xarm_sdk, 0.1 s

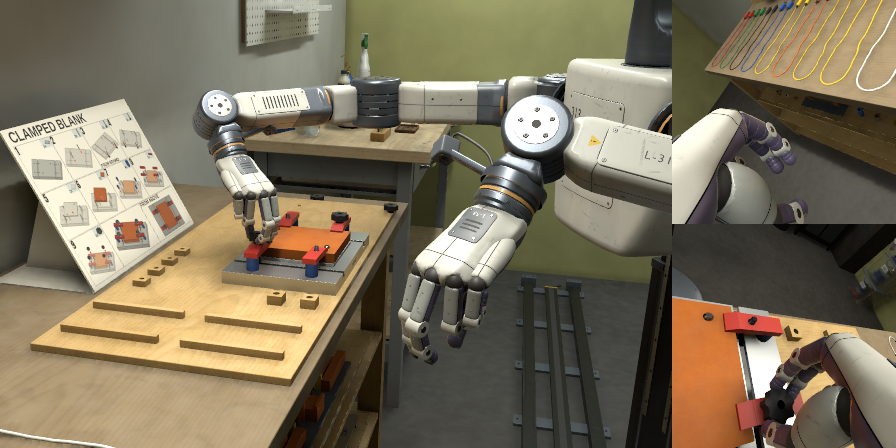R 622 -207 87, -2 2 -100, -47 88 2, 25, tips 15 26 124, 24 67 126, 6 66 125, -10 41 57, -22 42 51. L 505 413 166, 4 0 -100, -85 -53 -4, 32, tips 15 -23 124, 23 -70 126, 6 -70 125, -10 -40 66, -22 -39 59. Base. Camera 752 1081 494, -20 -94 -29, -98 20 3
right.set_servo_cartesian([621.9, -206.8, 87.5, 178.7, -0.4, -152.1])
right.set_gripper_position(222)
right.move_thumb(15.0, 26.2, 124.2)
right.move_index(24.5, 66.6, 125.6)
right.move_middle(5.8, 66.0, 125.0)
right.move_ring(-9.7, 41.3, 56.8)
right.move_little(-21.9, 41.7, 51.3)
left.set_servo_cartesian([505.1, 412.7, 166.2, -177.9, -1.1, -58.2])
left.set_gripper_position(284)
left.move_thumb(14.8, -23.3, 124.5)
left.move_index(23.5, -70.4, 125.8)
left.move_middle(6.2, -70.3, 125.4)
left.move_ring(-10.0, -40.2, 65.7)
left.move_little(-21.6, -39.4, 59.5)
base.move(0.0, 0.0, 0.0)

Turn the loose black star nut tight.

right.set_servo_cartesian([620.3, -207.6, 88.5, 178.3, 0.2, -183.1])
right.set_gripper_position(87)
right.move_thumb(18.1, 48.5, 117.2)
right.move_index(22.3, 53.8, 121.6)
right.move_middle(5.7, 56.1, 121.2)
right.move_ring(-10.7, 42.3, 55.8)
right.move_little(-21.4, 41.7, 51.7)
left.set_servo_cartesian([504.9, 412.8, 166.3, -177.9, -1.1, -58.1])
left.set_gripper_position(281)
left.move_thumb(15.0, -23.3, 124.5)
left.move_middle(6.2, -70.3, 125.5)
left.move_ring(-10.0, -40.2, 65.8)
left.move_little(-21.5, -39.6, 58.8)
